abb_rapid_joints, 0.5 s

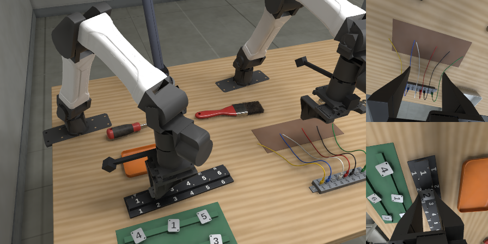R joints 26 24 93 60 89 -61, 401 -177 39, 2 3 -100, -100 6 -2, 30. L joints 1 25 77 78 89 -3, 399 294 109, 0 -2 -100, 7 100 -2, 75. Camera 830 -308 657, -67 32 -67, 43 90 0
T_ROB_R: MoveAbsJ [25.5,24.5,93.2,60.4,89.0,-61.2], vmax, fine, tool0;
T_ROB_R: g_MoveTo 30.4;
T_ROB_L: MoveAbsJ [1.1,24.8,77.0,78.2,89.1,-3.2], vmax, fine, tool0;
T_ROB_L: g_MoveTo 75.0;

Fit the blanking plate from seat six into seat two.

T_ROB_R: MoveAbsJ [25.5,25.9,93.2,60.4,89.0,-61.2], vmax, fine, tool0;
T_ROB_R: g_MoveTo 27.4;
